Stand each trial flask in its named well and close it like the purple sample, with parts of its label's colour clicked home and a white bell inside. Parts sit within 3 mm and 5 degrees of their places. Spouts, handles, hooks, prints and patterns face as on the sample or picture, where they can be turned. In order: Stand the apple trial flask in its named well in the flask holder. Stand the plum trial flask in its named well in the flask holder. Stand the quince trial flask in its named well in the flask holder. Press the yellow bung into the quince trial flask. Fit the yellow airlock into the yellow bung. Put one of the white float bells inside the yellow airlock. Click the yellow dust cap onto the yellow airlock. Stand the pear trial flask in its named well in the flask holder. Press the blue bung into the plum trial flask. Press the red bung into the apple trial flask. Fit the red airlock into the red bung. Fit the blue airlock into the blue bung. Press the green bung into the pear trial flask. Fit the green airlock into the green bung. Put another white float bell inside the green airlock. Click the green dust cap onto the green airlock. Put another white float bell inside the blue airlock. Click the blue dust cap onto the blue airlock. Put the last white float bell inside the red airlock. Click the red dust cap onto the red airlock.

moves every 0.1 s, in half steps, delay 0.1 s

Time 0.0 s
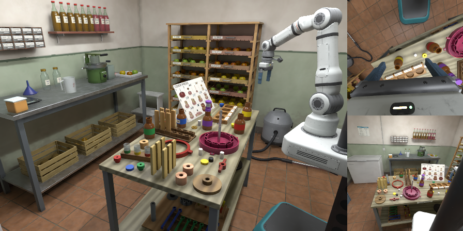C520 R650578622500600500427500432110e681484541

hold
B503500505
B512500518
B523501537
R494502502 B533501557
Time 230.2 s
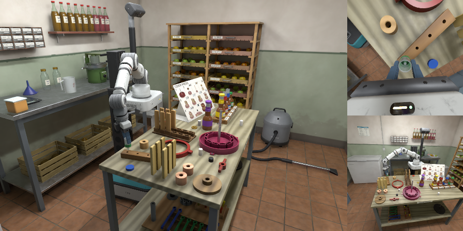C520 R437634520512599507554500416033e432540600

R561442567
R565444573
R567446577
R567446579
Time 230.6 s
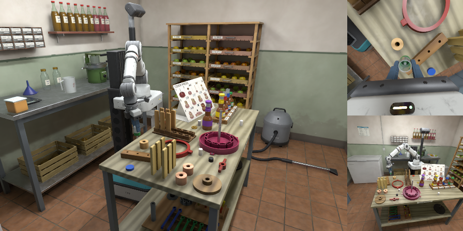C520 R449623533512599507554500416033e438524610

R569448579
R569452579
R569454581
R569456583
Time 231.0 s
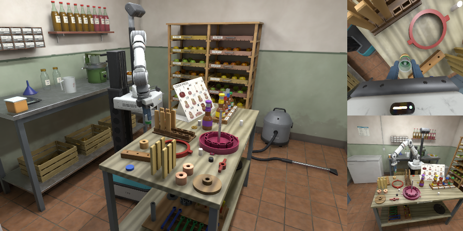C520 R463613549511599507554500416033e444509623

R569458583
R569462583
R570464585
R568466587
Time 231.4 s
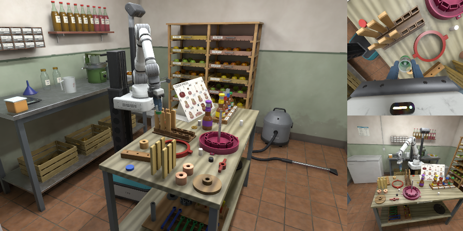C520 R478605567511599507554500416033e449499637

R568468587
R568470587
R568474589
R566476591
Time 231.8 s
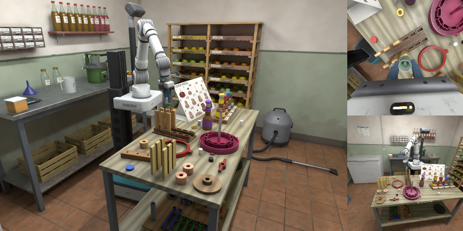C520 R492598584512599507554499416033e452492651

R566478591
R568480591
R568484591
R568486591
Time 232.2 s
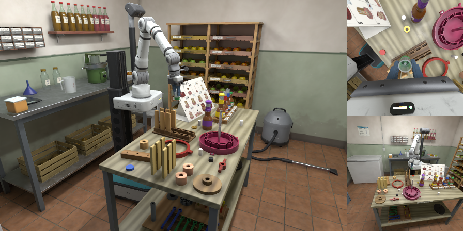C520 R506594603511599507554500416033e454488663

R568488591
R568490593
R570490591
R570492591
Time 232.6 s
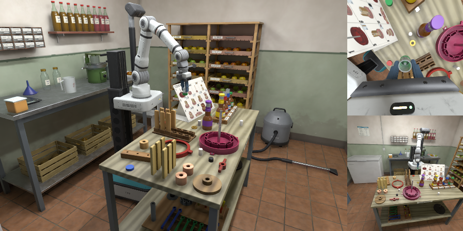C520 R520592622511599507554500416033e455486671

R572494589
R572496589
R572496589
R574498589
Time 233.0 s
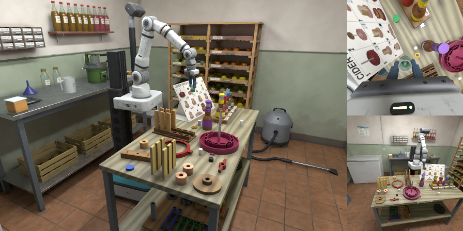C520 R535591640512599507554499416033e459485677

R576500587
R578500585
R579500583
R581502583
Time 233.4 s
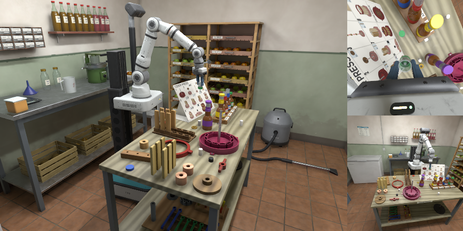C520 R551591658512599507554499416033e466487680

R583504582
R585504580
R587504576
R587504574
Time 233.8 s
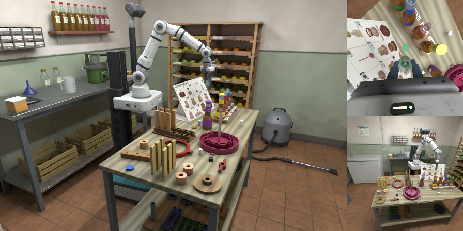C520 R568591675512599507554500416033e477491684

R589506572
R591506570
R593508568
R595508566
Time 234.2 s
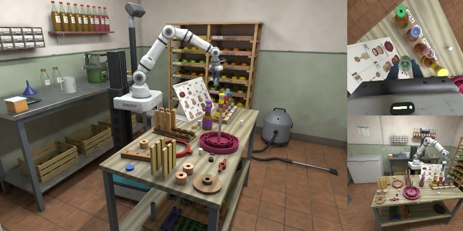C520 R586592689512599507554500416033e491499689

R595510564
R596510560
R590514554
R578514547
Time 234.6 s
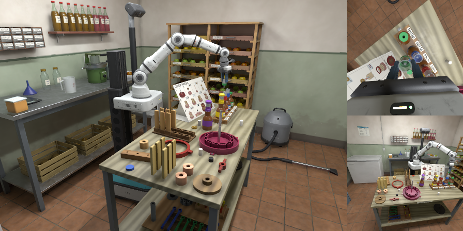C520 R606594702511599507554500416033e507512694

R557514532
R537510520
R520508509
R508506504502498500500
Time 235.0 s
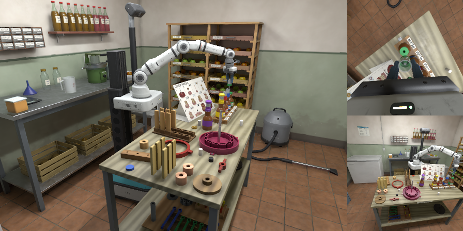C520 R617597708512599507554500416033e517525698

R502504502
R500500498500500500500
hold
hold
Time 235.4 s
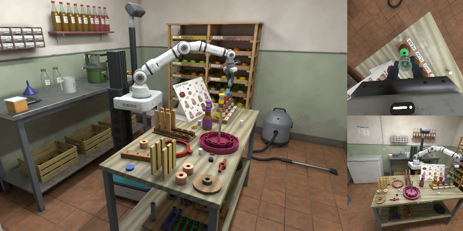C520 R617598708512599508555500416033e518527698

R500500500
hold
R500502502
R506510508
R511522514
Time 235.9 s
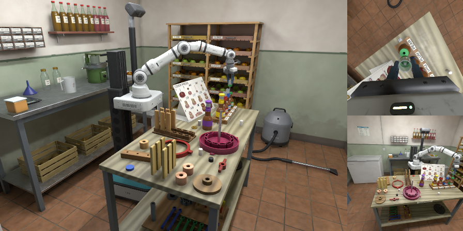C520 R617598708512599508554500416033e519527698

R515534515
R511536512
R506530506
R500526502
